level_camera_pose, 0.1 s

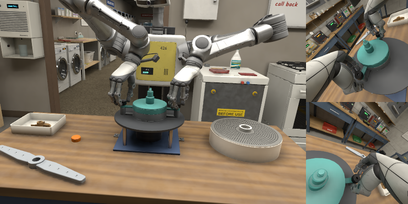R -104 271 838, 0 100 1, -63 1 -78, 38, tips 14 24 134, 26 78 136, 7 78 136, -10 43 71. L 108 272 826, 1 100 2, 63 -2 77, 38, tips 14 -24 134, 26 -78 136, 7 -77 135, -11 -43 71. Base. Camera 1245, 1 31 95, 100 -4 0
R474568460500600501437501422038t500500500i500500500m500500500r500500500 L527568457501600502563498577038t500500500i500500500m500500500r500500500 B500500500

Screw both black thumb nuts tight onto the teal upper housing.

R474568460500600500482500402038t500500501 L526568456500600500518500598038m500499500
